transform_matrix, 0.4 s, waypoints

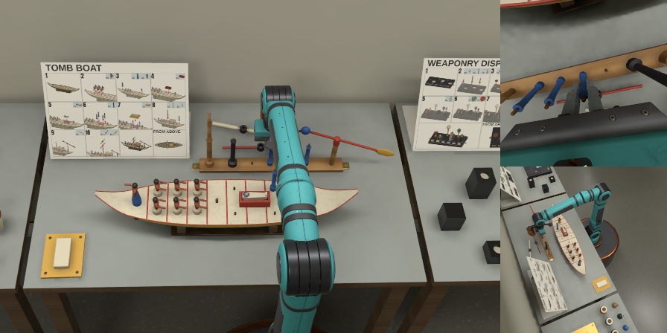R 598 -76 78, 0 1 -100, 18 98 1, 15. Camera -588 331 1696, 57 -17 -81, -22 -97 5
matrix: -0.983 0.181 0.001 0.598 0.181 0.983 0.008 -0.076 0.000 0.008 -1.000 0.078; gripper: 0.015

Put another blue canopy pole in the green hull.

matrix: -0.983 0.181 0.001 0.598 0.181 0.983 0.008 -0.076 0.000 0.008 -1.000 0.089; gripper: 0.000
